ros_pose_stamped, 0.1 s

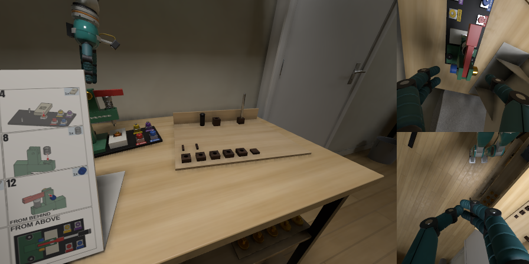R 332 -272 336, 0 1 -100, 0 100 1, 0, tips 0 -7 145, 12 3 146, -12 3 146. L 333 598 239, -24 2 -97, -30 -95 5, 84, tips 0 51 145, 12 -50 147, -12 -50 147. Base. Head 37 26. Camera 181 55 268, 72 54 -44, 60 -80 0
right_pose: {position: {x: 0.3318, y: -0.2724, z: 0.3363}, orientation: {x: -0.001, y: 1.000, z: 0.003, w: 0.000}}
right_gripper: {position: 0.0000}
right_thumb: {thumb_x: 0.0000, thumb_y: -0.0072, thumb_z: 0.1449}
right_index: {index_x: 0.0115, index_y: 0.0030, index_z: 0.1462}
right_middle: {middle_x: -0.0115, middle_y: 0.0030, middle_z: 0.1462}
left_pose: {position: {x: 0.3332, y: 0.5985, z: 0.2385}, orientation: {x: 0.981, y: -0.152, z: -0.121, w: 0.007}}
left_gripper: {position: 0.0842}
left_thumb: {thumb_x: 0.0000, thumb_y: 0.0511, thumb_z: 0.1454}
left_index: {index_x: 0.0115, index_y: -0.0501, index_z: 0.1468}
left_middle: {middle_x: -0.0115, middle_y: -0.0503, middle_z: 0.1468}
base: {forward: 0.0000, left: 0.0000, turn_left: 0.000}
head: {pan: 0.644, tilt: 0.454}

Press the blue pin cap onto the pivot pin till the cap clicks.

right_pose: {position: {x: 0.3316, y: -0.2723, z: 0.3364}, orientation: {x: -0.001, y: 1.000, z: 0.003, w: 0.000}}
right_thumb: {thumb_x: 0.0000, thumb_y: -0.0062, thumb_z: 0.1445}
right_index: {index_x: 0.0115, index_y: 0.0016, index_z: 0.1457}
right_middle: {middle_x: -0.0115, middle_y: 0.0016, middle_z: 0.1457}
left_pose: {position: {x: 0.3317, y: 0.5939, z: 0.2338}, orientation: {x: 0.965, y: -0.202, z: -0.164, w: -0.030}}
left_gripper: {position: 0.0837}
left_thumb: {thumb_x: 0.0000, thumb_y: 0.0512, thumb_z: 0.1451}
left_index: {index_x: 0.0115, index_y: -0.0501, index_z: 0.1469}
left_middle: {middle_x: -0.0115, middle_y: -0.0502, middle_z: 0.1468}
base: {forward: 0.0001, left: -0.0001, turn_left: 0.000}
